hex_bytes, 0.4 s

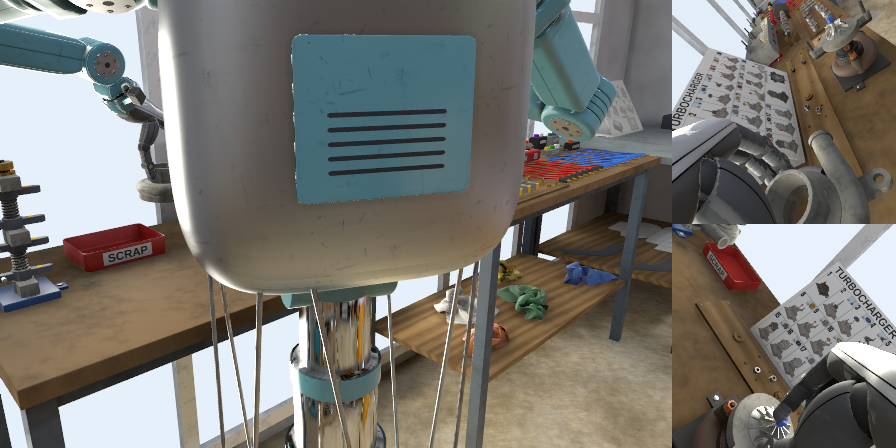R 83 204 1117, 0 100 0, -88 0 47, 9, tips 15 29 125, 15 64 125, 6 43 74. L -320 205 997, 0 100 0, -48 0 -88, 42, tips 16 -18 124, 25 -75 125, 6 -75 125. Base. Camera 406, 0 30 95, 100 0 0

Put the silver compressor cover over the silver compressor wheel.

800800800800800800E69800800800800800800800800800800800800800800800B798008008008008008008008008008CB2999A1
